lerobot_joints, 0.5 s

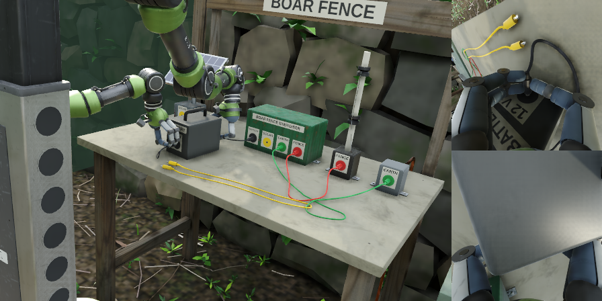R joints -12 40 51 -16 -107 -76, 635 -72 41, -15 37 -92, 17 92 34, 25, tips 0 -21 129, 12 20 130, -12 21 131. L joints -25 -1 108 -2 -99 -77, 428 -31 41, -4 -65 -76, 24 73 -63, 5, tips 0 13 127, 12 -10 129, -12 -9 131. Torso joints 648. Base. Camera -660 -870 552, 81 47 -35, 53 -85 9
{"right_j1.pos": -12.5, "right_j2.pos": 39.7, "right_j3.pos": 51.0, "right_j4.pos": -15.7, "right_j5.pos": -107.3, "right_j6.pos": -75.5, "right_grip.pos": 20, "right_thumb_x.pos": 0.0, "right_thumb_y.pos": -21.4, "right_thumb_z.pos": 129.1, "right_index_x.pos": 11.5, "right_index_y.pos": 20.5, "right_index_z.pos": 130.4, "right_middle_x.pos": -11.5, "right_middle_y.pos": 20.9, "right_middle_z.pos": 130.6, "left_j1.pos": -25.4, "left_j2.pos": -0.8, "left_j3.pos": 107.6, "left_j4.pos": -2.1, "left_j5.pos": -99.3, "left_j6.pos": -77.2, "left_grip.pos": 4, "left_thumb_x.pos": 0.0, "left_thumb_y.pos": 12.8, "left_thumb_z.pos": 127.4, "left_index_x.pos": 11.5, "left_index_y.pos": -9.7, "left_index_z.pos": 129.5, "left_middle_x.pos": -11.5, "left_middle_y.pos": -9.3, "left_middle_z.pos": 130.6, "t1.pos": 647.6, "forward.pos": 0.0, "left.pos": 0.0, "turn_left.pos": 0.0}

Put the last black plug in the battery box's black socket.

{"right_j1.pos": -12.7, "right_j2.pos": 38.7, "right_j3.pos": 52.8, "right_j4.pos": -15.6, "right_j5.pos": -108.1, "right_j6.pos": -76.0, "right_grip.pos": 20, "right_thumb_x.pos": 0.0, "right_thumb_y.pos": -21.4, "right_thumb_z.pos": 129.2, "right_index_x.pos": 11.5, "right_index_y.pos": 22.1, "right_index_z.pos": 131.5, "right_middle_x.pos": -11.5, "right_middle_y.pos": 21.6, "right_middle_z.pos": 131.2, "left_j1.pos": -24.9, "left_j2.pos": 0.5, "left_j3.pos": 106.3, "left_j4.pos": -2.0, "left_j5.pos": -99.5, "left_j6.pos": -77.9, "left_grip.pos": 0, "left_thumb_x.pos": 0.0, "left_thumb_y.pos": -7.5, "left_thumb_z.pos": 111.2, "left_index_x.pos": 11.5, "left_index_y.pos": 7.2, "left_index_z.pos": 118.5, "left_middle_x.pos": -11.5, "left_middle_y.pos": 9.6, "left_middle_z.pos": 117.7, "t1.pos": 647.7, "forward.pos": 0.1, "left.pos": 0.0, "turn_left.pos": 0.0}
